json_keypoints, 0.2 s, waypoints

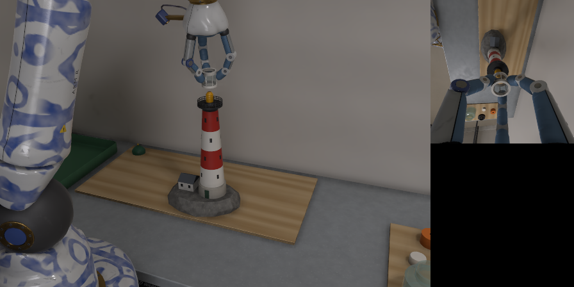R 488 -93 332, 15 2 -99, 90 -41 13, 25, tips 0 -23 146, 16 9 146, -18 11 146. Base. Camera -274 -427 571, 83 35 -44, 38 -92 -2
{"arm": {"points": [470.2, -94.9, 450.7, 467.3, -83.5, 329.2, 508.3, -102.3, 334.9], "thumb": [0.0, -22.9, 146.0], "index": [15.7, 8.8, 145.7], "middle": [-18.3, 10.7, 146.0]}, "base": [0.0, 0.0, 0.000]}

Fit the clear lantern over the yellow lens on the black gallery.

{"arm": {"points": [470.3, -94.7, 450.7, 474.2, -86.4, 330.1, 501.7, -99.0, 334.0], "thumb": [0.0, -2.8, 137.0], "index": [-6.3, -4.2, 132.7], "middle": [3.7, -5.2, 132.0]}, "base": [-0.1, 0.2, 0.000]}
